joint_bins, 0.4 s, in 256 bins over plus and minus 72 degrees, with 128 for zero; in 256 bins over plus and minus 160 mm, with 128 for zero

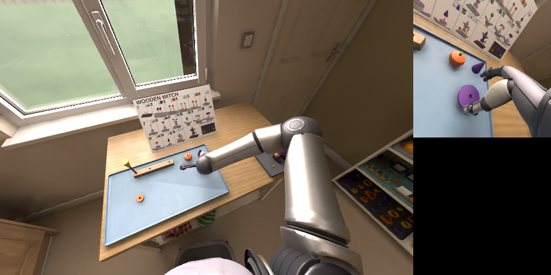R joints 105 27 48 115 -137 -62 126, 482 -34 57, 4 10 -99, 97 -25 1, 72, tips 13 -3 105, 20 82 105, 6 81 105, -8 34 55. Torso joints 768. Base. Head -7 49. Camera 129 -11 659, 66 -8 -75, -13 -99 0

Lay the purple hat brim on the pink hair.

124 127 126 127 125 128 130 228 128 128 128 128 128 128 128 128 128 128 128 128 128 128 128 128 128 128
